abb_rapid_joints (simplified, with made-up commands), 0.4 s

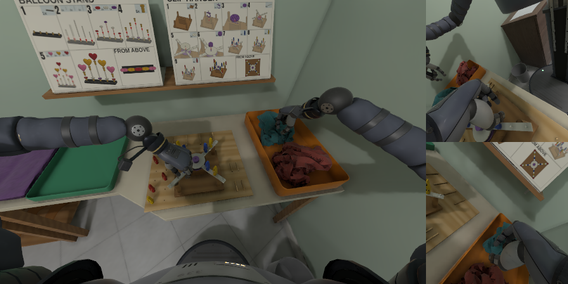R joints 66 64 -62 107 68 -64 23, 564 -287 221, 0 0 -100, 95 32 0, 8, tips 15 31 125, 16 63 126, 6 44 74, -10 40 66, -21 39 60. L joints 97 53 -112 120 116 -47 -54, 378 111 167, 0 -1 -100, 26 97 -1, 8, tips 15 -30 124, 15 -63 126, 7 -43 74, -10 -40 66, -22 -39 59. Torso joints 708. Base. Head 0 49. Camera 129 0 637, 66 0 -75, 0 -100 0
T_ROB_R: MoveAbsJ [66.3,64.2,-62.5,106.8,68.2,-64.0,23.4], v10, fine, tool0;
T_ROB_R: g_MoveTo 7.6;
T_ROB_R: Set_thumb [15.2,30.7,124.9];
T_ROB_R: Set_index [15.7,63.0,125.6];
T_ROB_R: Set_middle [5.8,43.6,74.1];
T_ROB_R: Set_ring [-9.8,39.9,65.8];
T_ROB_R: Set_little [-21.4,38.7,59.6];
T_ROB_L: MoveAbsJ [97.1,52.7,-111.6,119.9,116.4,-47.1,-54.0], v10, fine, tool0;
T_ROB_L: g_MoveTo 8.0;
T_ROB_L: Set_thumb [14.6,-30.4,124.1];
T_ROB_L: Set_index [15.1,-63.5,125.8];
T_ROB_L: Set_middle [6.6,-43.2,73.8];
T_ROB_L: Set_ring [-9.7,-40.2,65.8];
T_ROB_L: Set_little [-21.6,-39.4,59.1];
Set_torso [708.2];
Set_base [0.0,0.0,0.0];
Set_head [0.0,48.9];

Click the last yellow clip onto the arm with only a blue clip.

T_ROB_R: MoveAbsJ [66.2,64.3,-62.6,106.7,68.0,-63.8,23.3], v10, fine, tool0;
T_ROB_R: g_MoveTo 7.4;
T_ROB_R: Set_thumb [15.4,30.8,124.9];
T_ROB_R: Set_index [15.6,62.8,125.6];
T_ROB_R: Set_middle [5.7,43.8,74.1];
T_ROB_R: Set_ring [-9.8,40.0,66.0];
T_ROB_R: Set_little [-21.2,38.7,59.6];
T_ROB_L: MoveAbsJ [96.3,73.8,-116.8,127.3,108.2,-44.8,-51.8], v300, fine, tool0;
T_ROB_L: g_MoveTo 7.7;
T_ROB_L: Set_thumb [14.9,-30.1,124.0];
T_ROB_L: Set_index [14.7,-63.2,125.7];
T_ROB_L: Set_middle [6.6,-43.3,73.9];
T_ROB_L: Set_ring [-10.5,-40.6,65.4];
T_ROB_L: Set_little [-21.4,-39.4,59.2];
Set_torso [709.2];
Set_base [-0.1,0.0,0.0];
